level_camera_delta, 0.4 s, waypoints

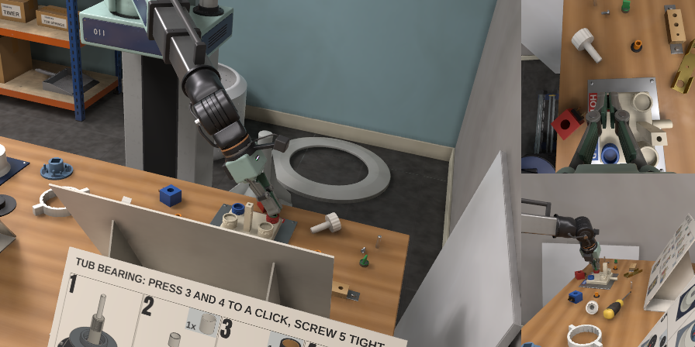R 84 697 1037, 56 81 -17, -30 0 -95, 3. Base. Camera 752, 4 51 86, 100 -8 0

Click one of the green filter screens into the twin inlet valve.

R500501500500500500515 B500499500
